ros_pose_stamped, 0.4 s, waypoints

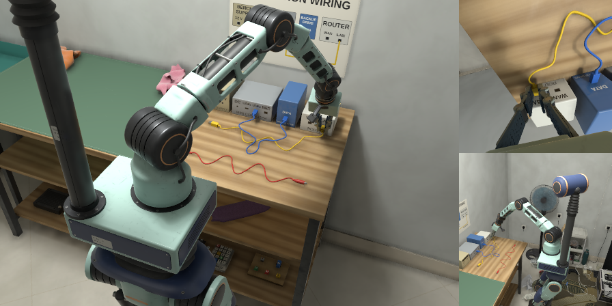R 693 -264 57, 43 -2 -90, 0 100 -2, 14. Base. Camera -594 -387 917, 74 27 -62, 36 -93 2
pose: {position: {x: 0.6932, y: -0.2639, z: 0.0573}, orientation: {x: -0.002, y: 0.975, z: -0.010, w: 0.222}}
gripper: {position: 0.0137}
base: {forward: 0.0000, left: 0.0000, turn_left: 0.000}

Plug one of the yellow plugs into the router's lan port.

pose: {position: {x: 0.7044, y: -0.2643, z: 0.0583}, orientation: {x: -0.002, y: 0.974, z: -0.011, w: 0.228}}
gripper: {position: 0.0001}
base: {forward: 0.0001, left: 0.0000, turn_left: 0.000}
